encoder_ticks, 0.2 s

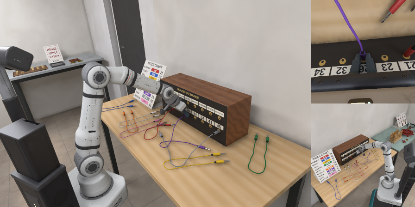R joints 29 13 111 0 21 0, 569 -277 85, 50 -27 -82, 48 88 0, 12. Torso joints 290. Base. Camera -424 -698 682, 77 48 -43, 48 -87 -11
2374,2191,3314,2053,2292,2046,12,290,0,0,2048

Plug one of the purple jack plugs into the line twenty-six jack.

2374,2186,3322,2049,2280,2050,0,290,0,0,2048
